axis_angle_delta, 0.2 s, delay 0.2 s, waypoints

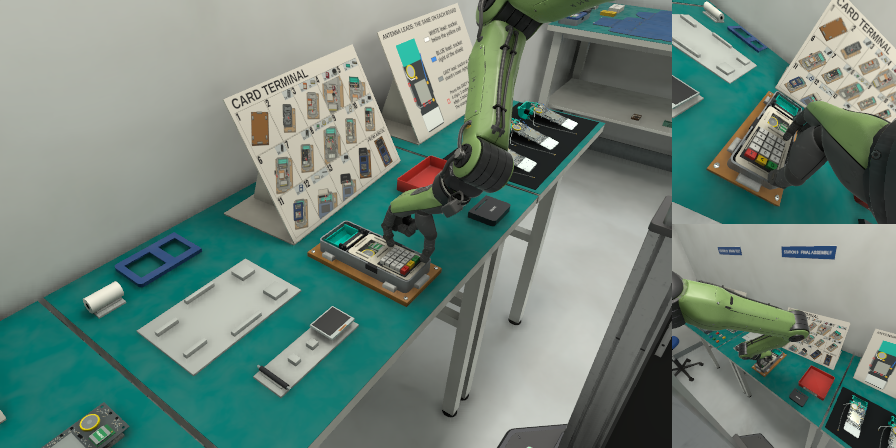R 147 -454 874, 0 0 -100, 1 -100 0, 36, tips 15 12 125, 15 82 126, 6 44 75, -10 41 66. Base. Camera 804 -78 1443, -63 -52 -57, -64 77 0

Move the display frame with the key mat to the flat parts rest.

position: 0.0 0.0 -0.4; rotation: -0.46 -0.19 0.87 0.3; gripper: 3.6; thumb: 0.0 0.0 0.0; index: 0.0 0.1 0.0; middle: 0.0 0.0 -0.1; ring: 0.0 0.0 0.0
base: 0.0 0.0 0.0
